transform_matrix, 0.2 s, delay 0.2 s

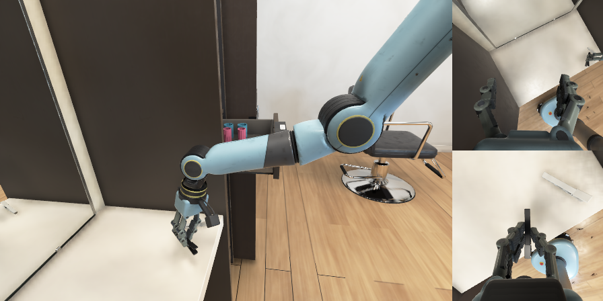R 556 -237 780, 24 5 -97, -62 -76 -20, 9. L 639 224 1119, 43 -30 -85, -51 -86 4, 104. Camera 343 207 1244, 18 -89 -41, -98 -17 -5
right matrix: 0.744 -0.624 0.240 0.556 -0.652 -0.757 0.052 -0.237 0.149 -0.195 -0.969 0.780; gripper: 0.009
left matrix: 0.747 -0.510 0.427 0.639 -0.418 -0.859 -0.296 0.224 0.517 0.043 -0.855 1.119; gripper: 0.104

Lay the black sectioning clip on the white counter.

right matrix: 0.690 -0.693 0.209 0.557 -0.718 -0.692 0.073 -0.237 0.094 -0.200 -0.975 0.739; gripper: 0.000
left matrix: 0.747 -0.511 0.426 0.639 -0.418 -0.858 -0.297 0.224 0.518 0.044 -0.855 1.119
